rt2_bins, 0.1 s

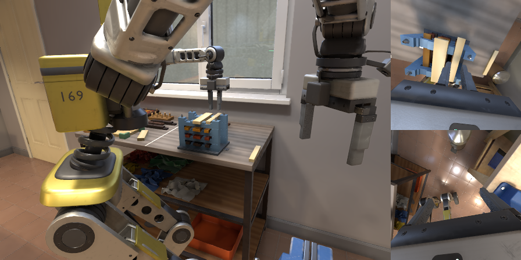R 398 -284 231, 0 0 -100, 0 -100 0, 110. L 357 283 177, 0 1 -100, 79 -62 0, 24. Base. Camera 86 -614 402, 19 93 -33, 98 -21 -4

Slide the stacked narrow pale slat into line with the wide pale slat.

0 128 128 128 128 128 128 0 127 128 125 128 128 128 199 128 128 128
